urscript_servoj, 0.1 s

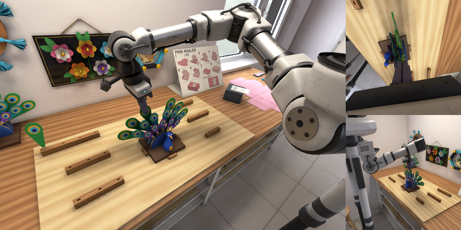R joints 30 108 -96 110 -78 92 -11, 663 143 197, 1 -26 -97, 100 0 1, 1. Torso joints 627. Base. Camera 235 367 527, 61 -52 -59, -60 -80 8
servoj([0.5190, 1.8933, -1.6807, 1.9284, -1.3618, 1.6136, -0.2004])
rq_move(252)
set_torso([0.627])
set_base([0.000, 0.000, 0.0000])

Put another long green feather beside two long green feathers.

servoj([0.5204, 1.8895, -1.6834, 1.9265, -1.3605, 1.6135, -0.2038])
rq_move(208)
